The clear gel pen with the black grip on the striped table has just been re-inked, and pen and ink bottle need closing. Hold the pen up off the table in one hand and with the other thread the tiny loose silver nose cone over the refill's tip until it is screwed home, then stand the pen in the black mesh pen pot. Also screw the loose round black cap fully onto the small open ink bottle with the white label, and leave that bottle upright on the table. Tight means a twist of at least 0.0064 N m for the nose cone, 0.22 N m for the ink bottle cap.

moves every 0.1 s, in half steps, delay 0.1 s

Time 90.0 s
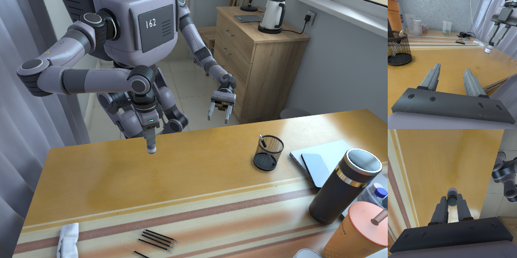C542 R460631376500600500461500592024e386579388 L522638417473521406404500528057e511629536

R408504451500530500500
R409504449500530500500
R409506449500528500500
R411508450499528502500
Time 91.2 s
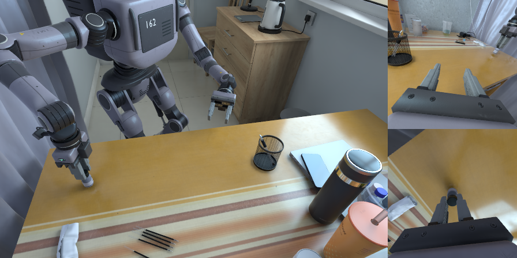C542 R418644353500600500506500600024e365569398 L522638417473521406404500528057e511629536

hold
R498500499500502500526
R498500499
hold
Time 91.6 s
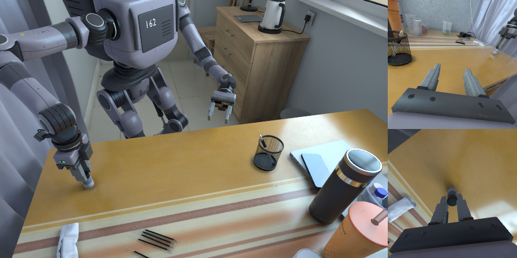C542 R418645353500600500506500600024e365569398 L522638417473521406404500528057e511629536

hold
hold
hold
hold
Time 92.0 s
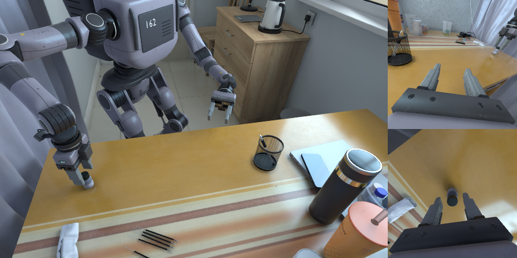C542 R418645353500600500506500600050e365569398 L522638417473521406404500528057e511629536

hold
R500492500
R502482501
R504466501498500499500
R508454500494500498500
